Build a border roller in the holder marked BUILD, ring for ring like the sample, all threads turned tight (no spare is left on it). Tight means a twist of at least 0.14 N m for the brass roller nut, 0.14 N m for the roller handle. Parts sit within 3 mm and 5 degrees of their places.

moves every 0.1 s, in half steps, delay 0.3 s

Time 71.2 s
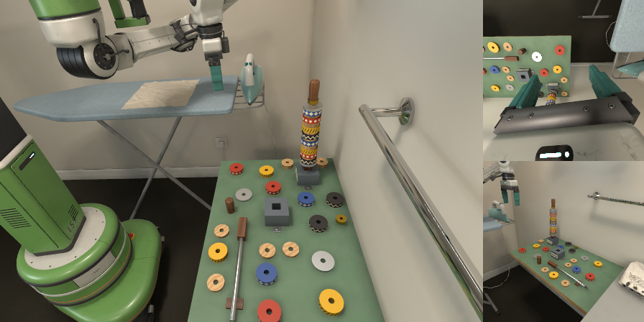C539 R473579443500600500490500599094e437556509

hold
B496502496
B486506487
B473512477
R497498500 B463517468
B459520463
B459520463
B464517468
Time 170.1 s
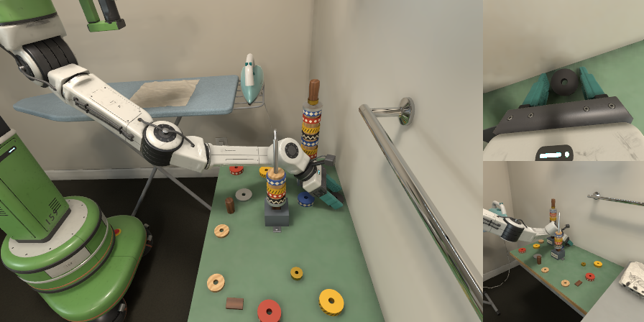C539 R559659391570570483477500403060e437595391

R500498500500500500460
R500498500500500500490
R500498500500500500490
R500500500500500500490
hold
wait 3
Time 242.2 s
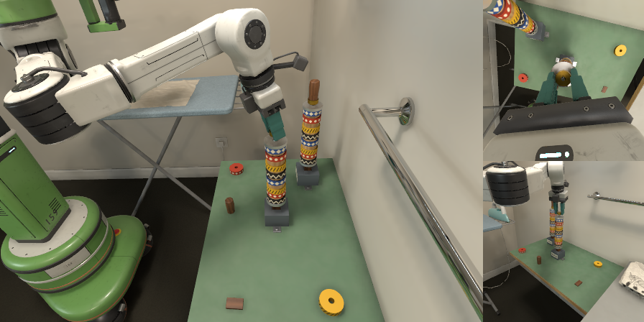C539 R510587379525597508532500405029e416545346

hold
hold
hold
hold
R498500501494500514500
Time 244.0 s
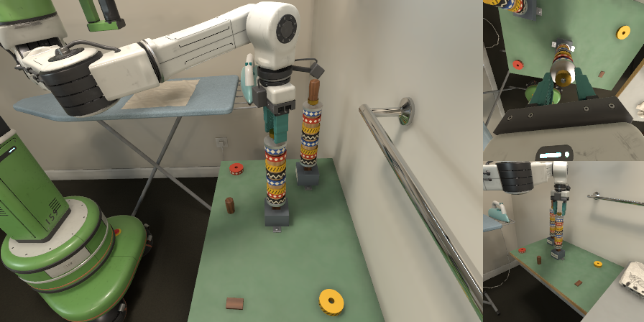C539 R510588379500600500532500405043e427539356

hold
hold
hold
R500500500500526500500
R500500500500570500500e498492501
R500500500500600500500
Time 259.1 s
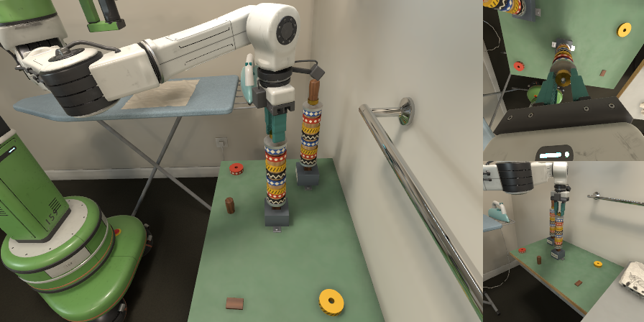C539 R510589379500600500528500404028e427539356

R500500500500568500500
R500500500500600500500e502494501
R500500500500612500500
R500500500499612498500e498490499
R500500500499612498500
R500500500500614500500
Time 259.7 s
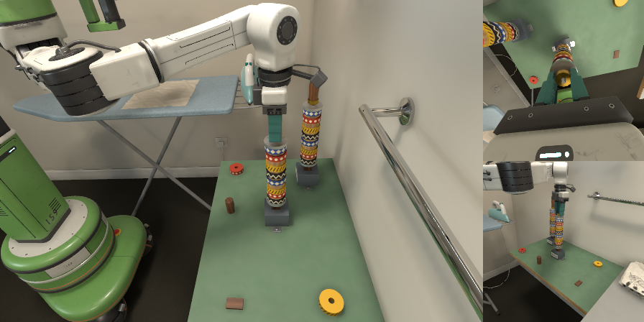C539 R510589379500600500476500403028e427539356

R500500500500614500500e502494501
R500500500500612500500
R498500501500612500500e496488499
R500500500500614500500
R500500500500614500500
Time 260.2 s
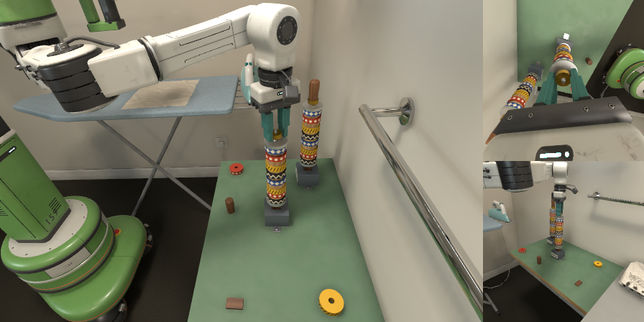C539 R510589379500600500405500470028e427537356

R500500500500612500500e496492499
R500500500499612498500
R500500500500614500500e498488501
R500500500500614500500
R500500500500612500500e498490501
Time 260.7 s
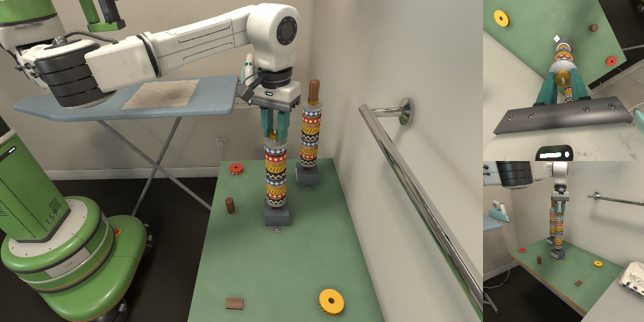C539 R510589379500600500425500566028e427535356

R498500501500612500500
R498500501500614500500e498488501
R500500500500614500500
R500500500500612500500e501484504
R500500500500612500500
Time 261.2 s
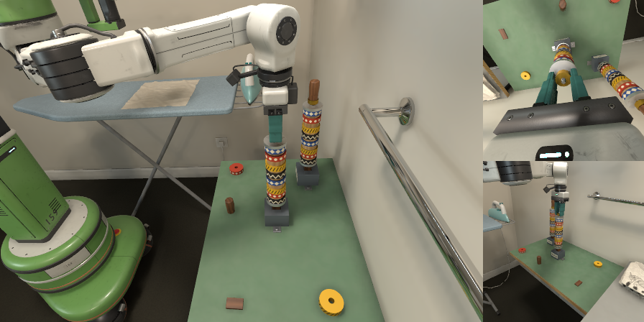C539 R510589379500600500508500600028e427533356

R498500501500612500500
R500500500500614500500e499486502
R500500500500614500500
R500500500500612500500e499482504
R498500501500612500500
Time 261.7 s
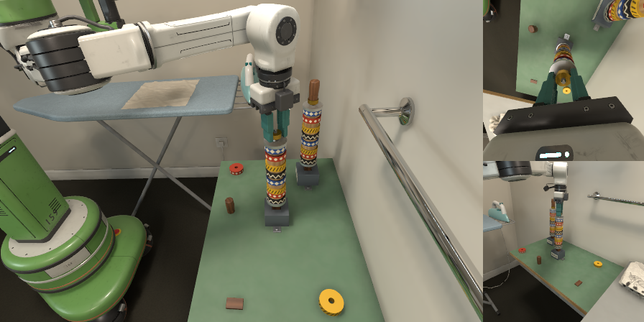C539 R510589379500600500594500535028e426530357

R498500501500614500500e499482504
R500500500500588500510
R500500500500544500500
hold
hold
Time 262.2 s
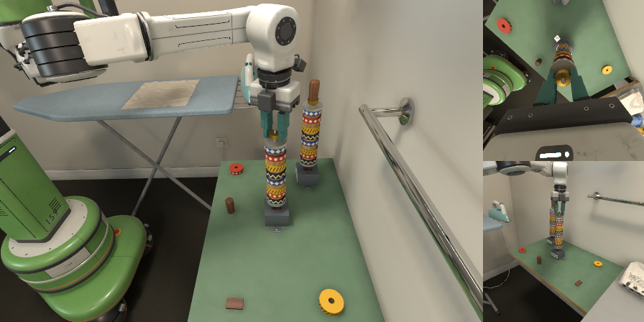C539 R510589379500600500579500439028e426525358

R500500500500500500500
hold
R500500500500476500500
R500500500500432500500e499506498
R500498500500400500500
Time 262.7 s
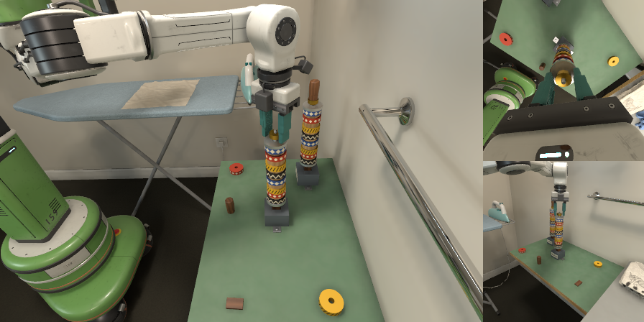C539 R510589379500600500572500430038e426525358

R500498500500388500500
R498500501500386500500e501516496
R500500500500388500500
R500498500500388500500
R500500500500388500500e501514498
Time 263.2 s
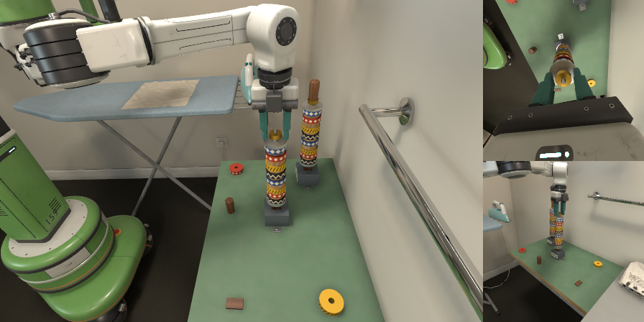C539 R510589379500600500599500486038e426528357

R500500500498388501500
R500498500498386501500e500506500
R499500502500386500500
R498500501500388500500e501512498
R500500500500388500500
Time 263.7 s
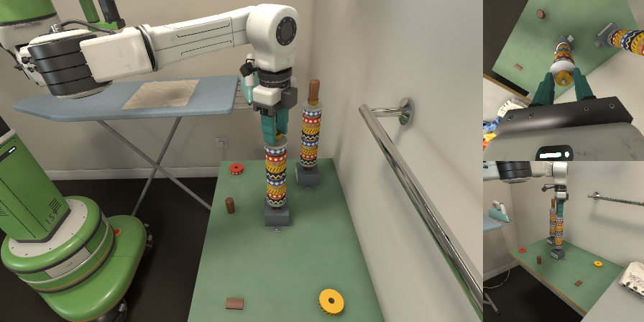C539 R510589379500600500555500583038e427531356

R500498500500388500500e504506501
R500500500500388500500
R500500500500386500500e500504500
R500500500498386501500
R500498500498388501500
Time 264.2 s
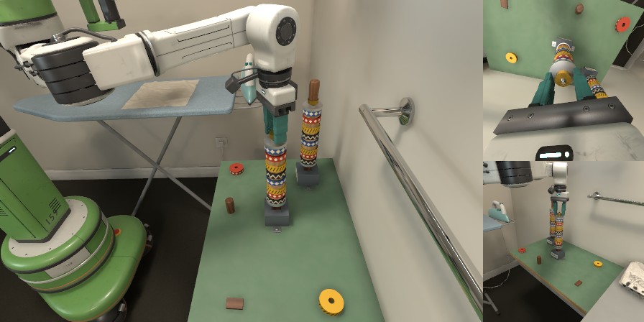C539 R510589379500600500457500590038e427534356

R498500501500388500500e499508498
R498498501500388500500
R500498500500388500500e498504499
R500500500500388500500
R500500500500386500500e500502500
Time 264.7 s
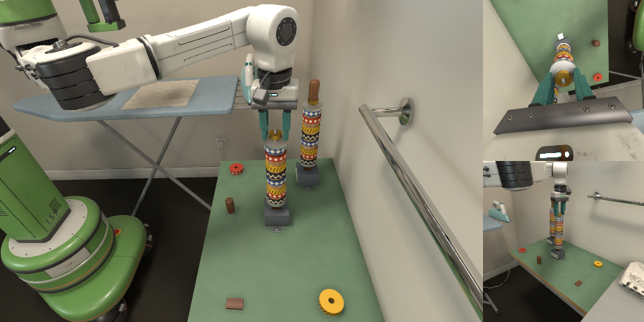C539 R510590379500600500400500509038e427536356

R500500500500386500500
R500498500498388501500
R500500500500388500500e500504500
R500500500500388500500
R499498498500388500500
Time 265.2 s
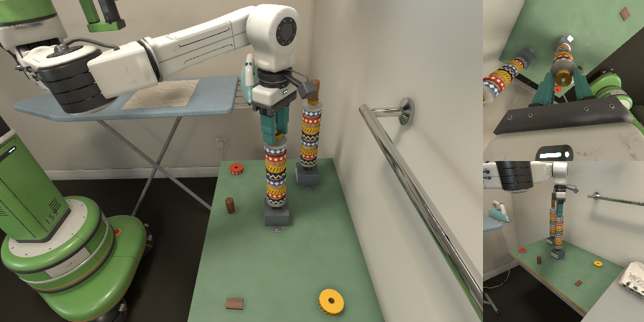C539 R510589379500600500441500420038e427538356

R498498501500412500500e502506499
R498500501500454500500
R500500500
hold
hold
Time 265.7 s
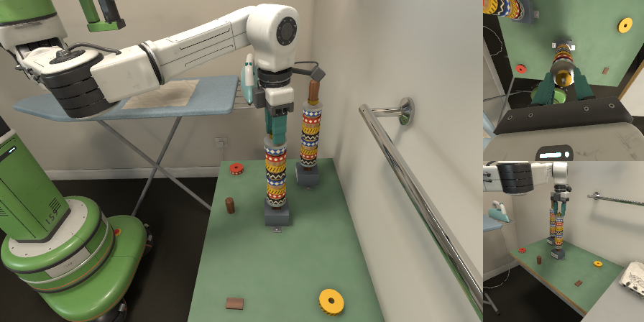C539 R510589379500600500526500403038e427540356

R500498500500502500462
hold
R498498501500500500500
hold
hold
R500500500
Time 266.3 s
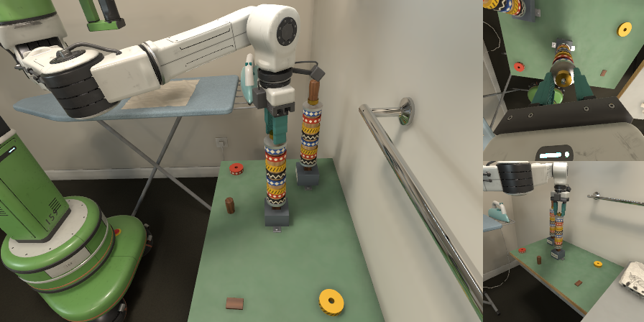C539 R510590379500600500527500404038e427540356

R500500500500508500500
R500500500500546500500e502494501
R500500500500586500500
R500500500500608500500e496494499
R500500500500612500500
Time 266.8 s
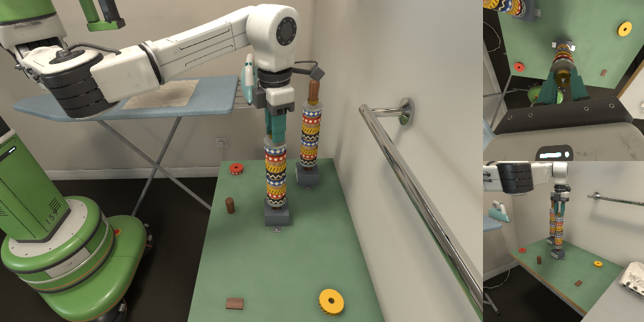C539 R510589379500600500526500403028e427540356

R500500500500612500500e496494499
R500500500500612500500
R500500500500614500500e500494500
R500500500500614500500
R498500501500612500500e500490500
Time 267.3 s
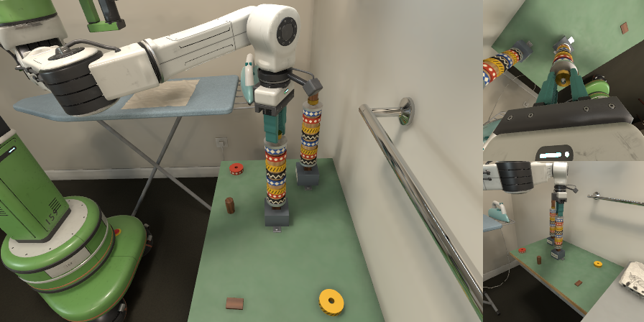C539 R510589379500600500439500420028e427538356

R498500501500612500500
R500500500500614500500e498490501
R500500500500614500500
R500500500500612500500
R500500500500612500500e498490501
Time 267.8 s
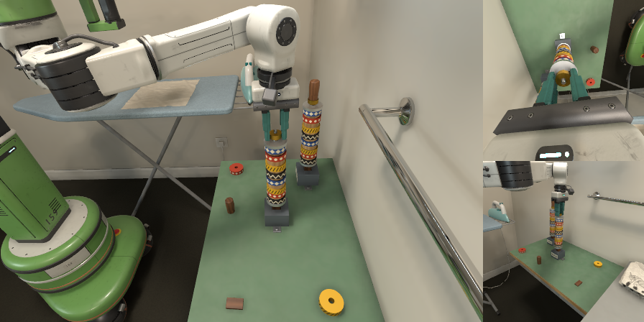C539 R510590379500600500401500511028e427537356

R500500500500612500500
R500500500500612500500e501488502
R500500500500614500500
R498500501500614500500e498488501
R498500501500612500500
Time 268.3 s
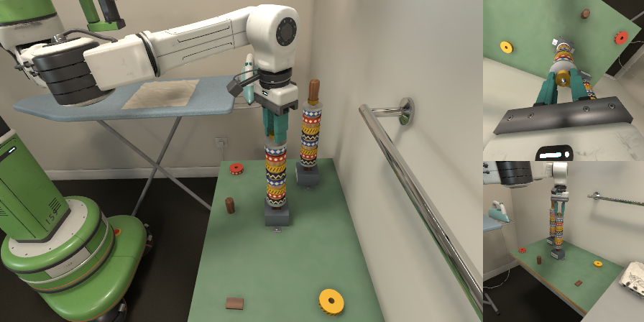C539 R510590379500600500458500591028e427534356

R500500500500612500500e499486502
R500500500500614500500
R500500500500614500500
R500500500500612500500e499488502
R500500500500612500500
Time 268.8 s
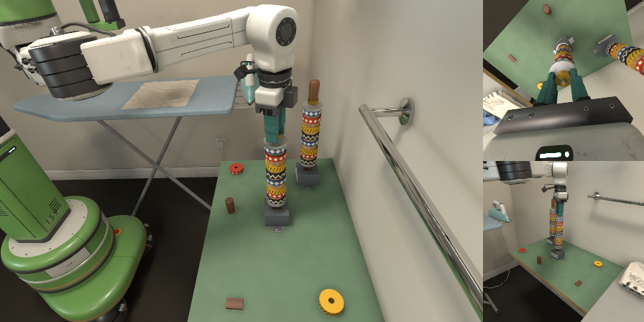C539 R510590379500600500556500583028e427532356

R500500500500612500500e497482503
R498500501500614500500
R498500501500614500500
R500500500500606500510e499484504
R500500500500566500500
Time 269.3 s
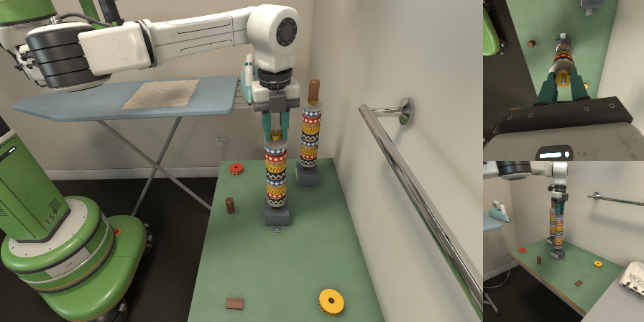C539 R510590379500600500600500495028e427528357

R500500500500526500500
hold
hold
hold
R500498500500492500500
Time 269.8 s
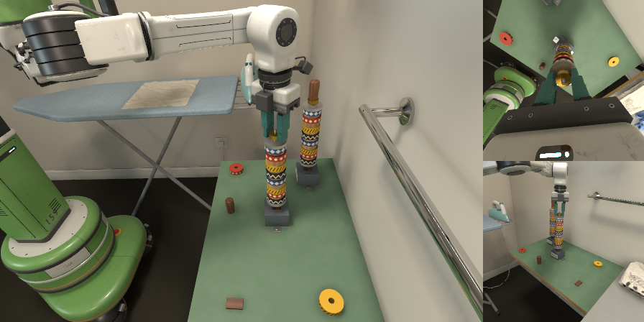C539 R510590379500600500572500431035e427525358

R500498500500454500500
R500500500500412500500e499512496
R498500501500392500500
R498500501500388500500e499514496
R500500500500386500500
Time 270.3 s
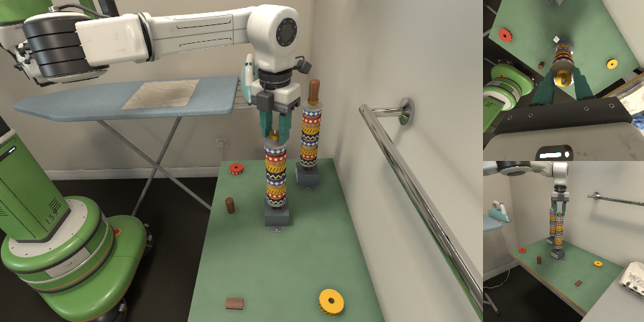C539 R510590379500600500580500441038e427526358

R500498500500386500500e501514498
R500498500500388500500
R500500500500388500500e499510498
R500500500500388500500
R498498501500388500500e499508498
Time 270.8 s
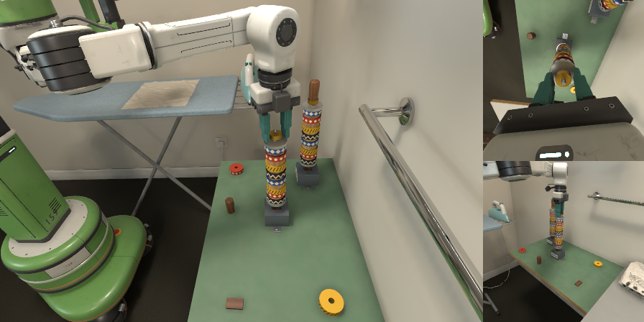C539 R510590379500600500593500537038e427530357

R498500501500388500500
R500500500498386501500e504508501
R500498500498386501500
R500498500500388500500e502508499
R500500500500388500500
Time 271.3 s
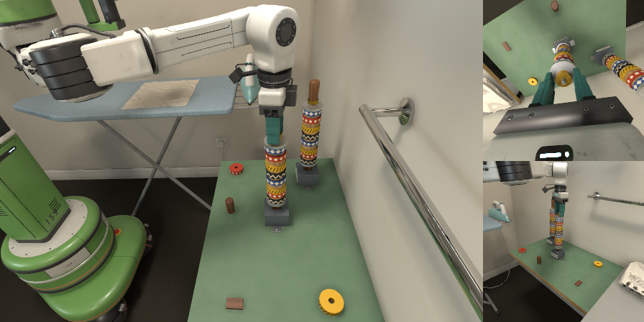C539 R510590379500600500527500596038e427533356

R500500500500388500500e498506499
R500498500500388500500
R500498500500388500500e500504500
R500498500500386500500
R498500501498386501500
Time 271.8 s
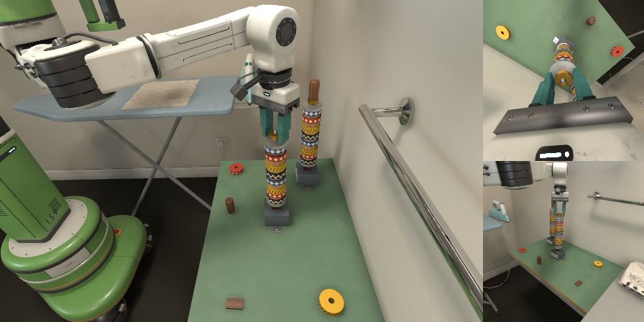C539 R510590379500600500424500565038e427536356

R498500501500388500500e502506499
R501500502500388500500
R500498500500388500500e500502500
R500500500500386500500
R499498498500386500500e500502500
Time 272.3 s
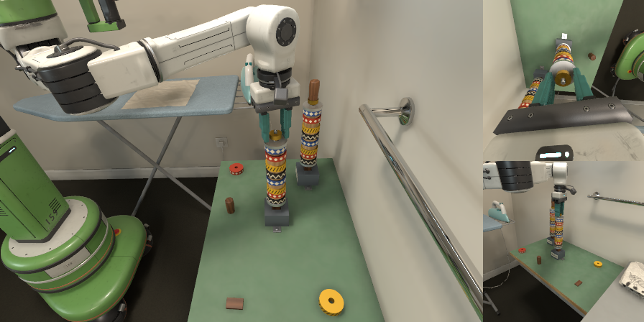C539 R510590379500600500405500469038e427538356

R500500500500388500500
R500498500500388500500e500502500
R500498500500394500500
R500498500500432500500
hold
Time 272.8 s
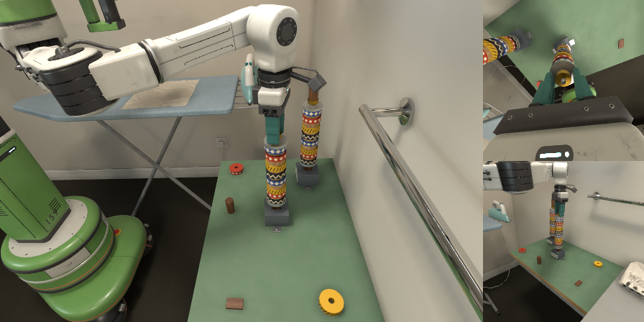C539 R510590379500600500478500402038e427539356

hold
R498500501
hold
hold
R500498500500500500462
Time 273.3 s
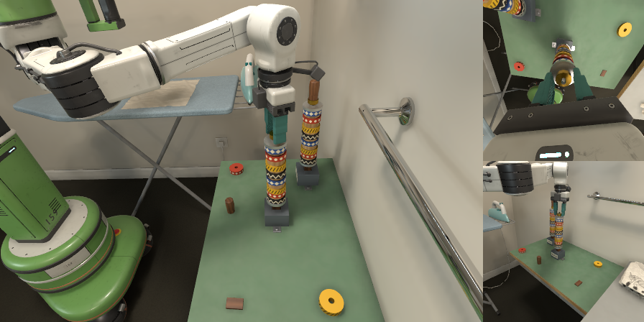C539 R510589379500600500528500404038e427540356

hold
hold
hold
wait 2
R500500500500522500500
R500500500500562500500e496494499
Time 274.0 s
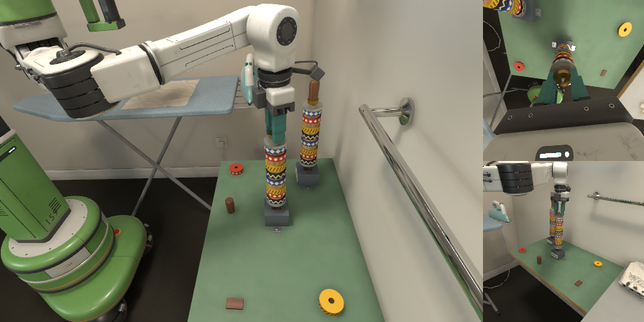C539 R510589379500600500528500404028e427540356

R500500500500592500500
R500500500500602500500
R500500500500604500500e500492500
R498500501500604500500
R498500501500604500500
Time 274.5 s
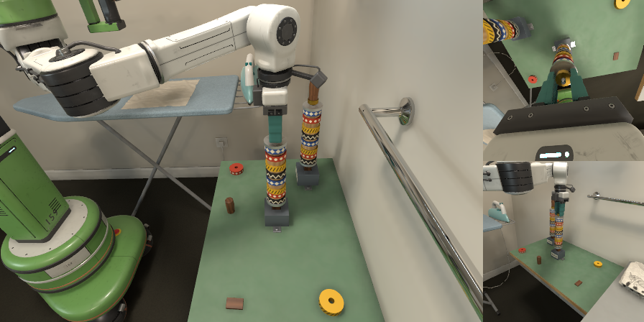C539 R510589379500600500480500402028e427539356

R500500500500604500500e502494501
R500500500500604500500
R500500500500604500500e502492501
R500500500500604500500
R500500500500604500500e498492501
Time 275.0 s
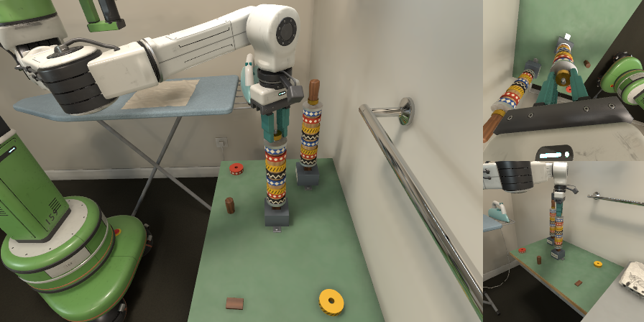C539 R510589379500600500409500459028e427538356

R500500500500604500500
R500500500500604500500e498492501
R500500500500608500500
R498500501500608500500e502490501
R500500500500606500500
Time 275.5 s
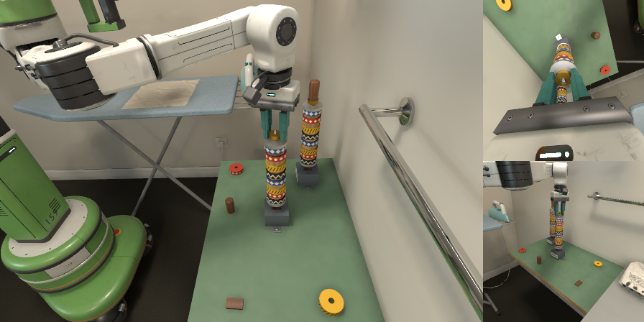C539 R510590379500600500412500548030e427536356

R500500500500606500500e501490502
R500500500500586500508
R498500501500544500500
R498500501500514500500
hold
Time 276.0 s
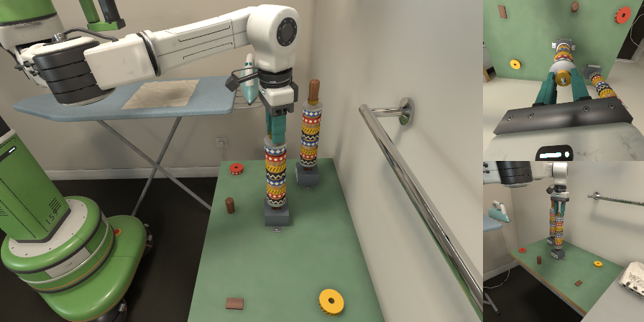C539 R510590379500600500487500599029e427534356

hold
R500498500
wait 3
R490474503500494500506
R477452507500486500500
R460470511500474500500e467478478
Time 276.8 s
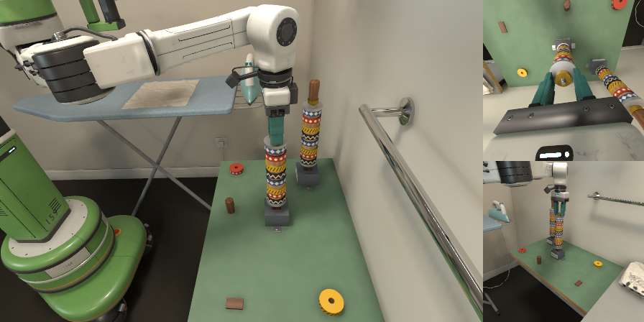C539 R510590379500600500499500600038e427534356

R446506515500466500500
R438524516500462500500
R438524517500460500500
R440528517500460500500
R442532514501460502500e464516475
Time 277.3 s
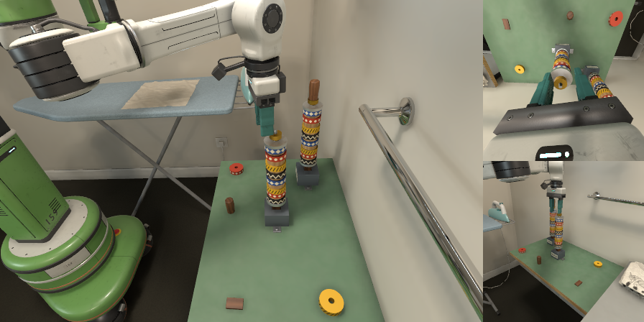C539 R502585382500600499482501598044e421531352

R446540513501460502500e467518478
R452550514501462502500
R460562511500462500500
R467572507500460500500
R474584505502460499500e485548490
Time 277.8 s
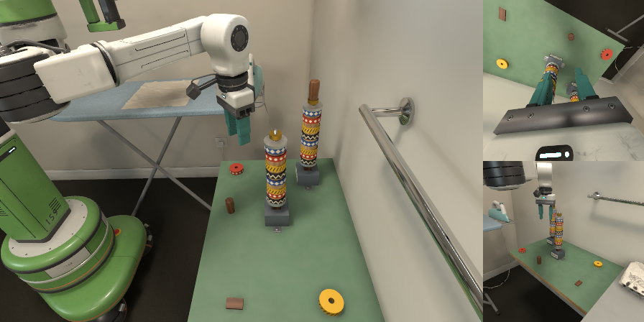C539 R486593386500600499447501585044e411535344

R478592504500462500500
R482600503500462500500
R486606502500460500500
R488608501500460500500e497558505
R490606501500462500500e500550506
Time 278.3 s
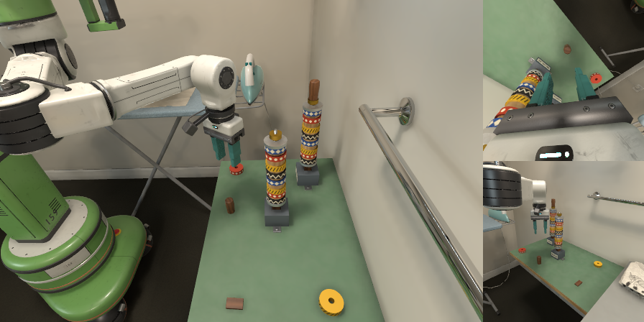C539 R478614388500600500421500561044e406547341

R490594501500466500500e500542506
R492576500500474500500
R494542502499484498500
R498514501
hold
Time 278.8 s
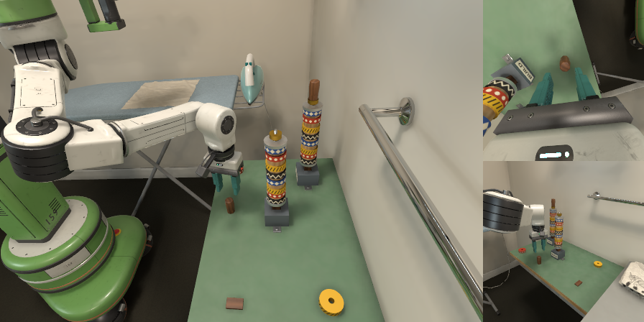C539 R475639388500600500405500533044e405562342

hold
R500522500
R500544500
R500552500
R501542502500500500460
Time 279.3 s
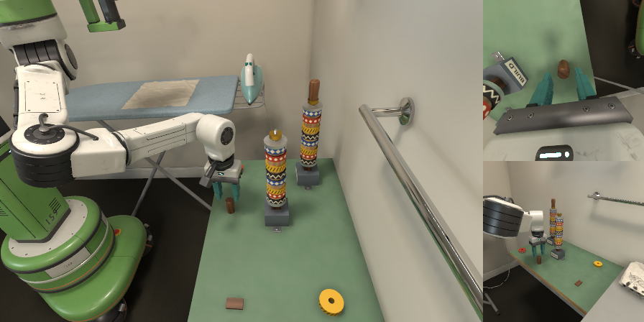C539 R474647388500600500403500523044e405565343

R501526502500500500460
R500510500500500500460
hold
R500500500500500500460
hold
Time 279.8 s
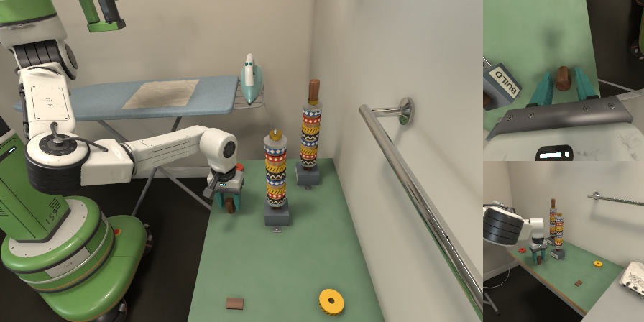C539 R474658388500600500403500523044e405572345

hold
hold
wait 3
R500460500500498500500
R502422499500494500500e502448487
R510404497500482500500
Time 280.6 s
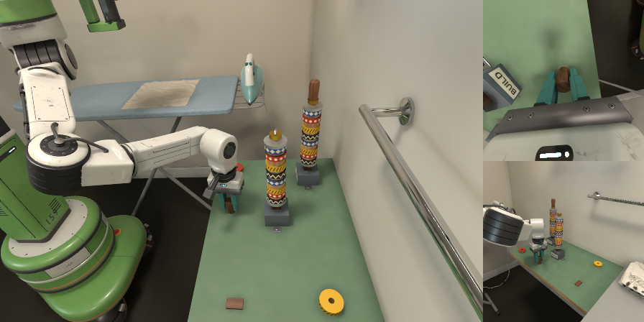C539 R475658388500600500403500523027e405572345

R513408496501468502500
R515414496501462502500
R516422498500460500500
R518426497500460500500e508448500
R517426495500460500500
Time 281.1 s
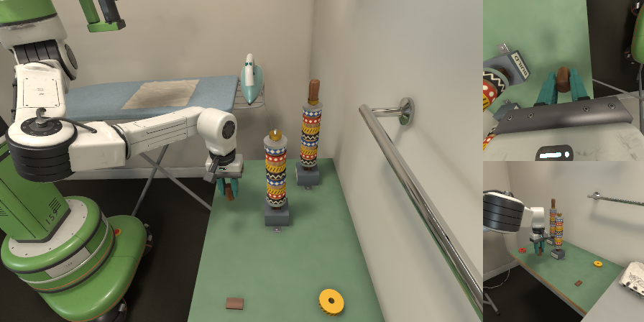C539 R476640388500600500401500511027e406560342

R517426495500462500500
R515428496500462500500
R517426495500460500500e508448506
R517426495500460500500
R518426497500460500500
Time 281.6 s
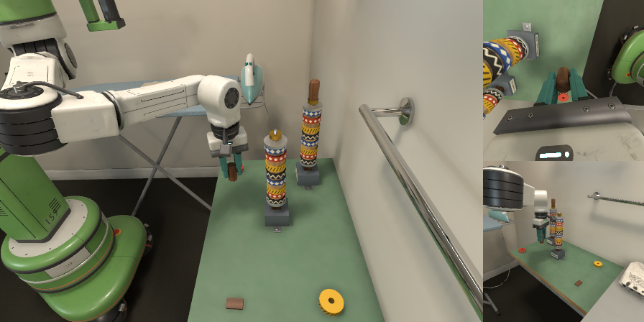C539 R480622387500600500403500478027e408546342

R515426496501460502500
R517426495500460500500
R517426495500460500500e507460510
R517426495500460500500
R518426497500462500500
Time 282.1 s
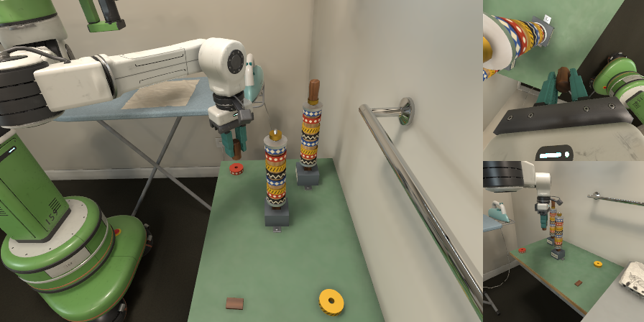C539 R485601385500600500419500441027e410535344

R523430493500462500500
R535434490500460500500
R554448487500464500500e540482530
R570466482500470500500e553488539
R576488481498478501500
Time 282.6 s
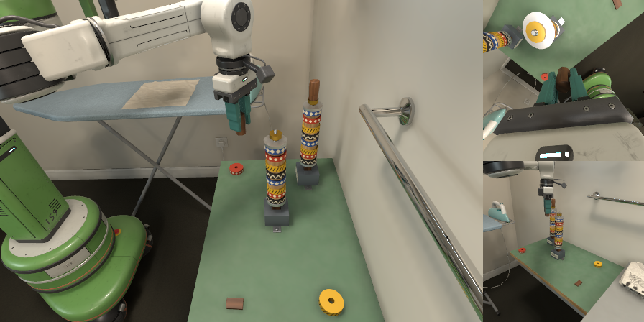C539 R490581384500600500445500416027e413527347

R568504483498484499500
R545520489499492498500
R521530492499496498500
R505522496
hold
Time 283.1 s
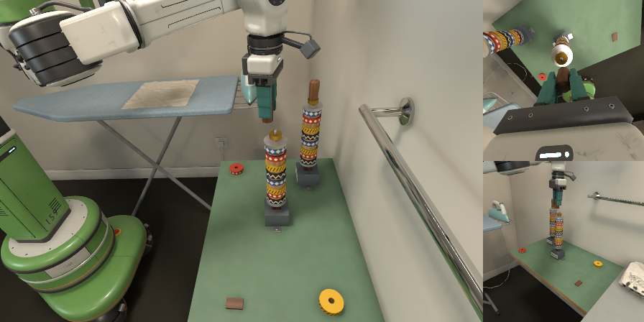C539 R507574380499600500468500405027e425526357

hold
hold
R500502500
R500504500
R500506500
R498506501
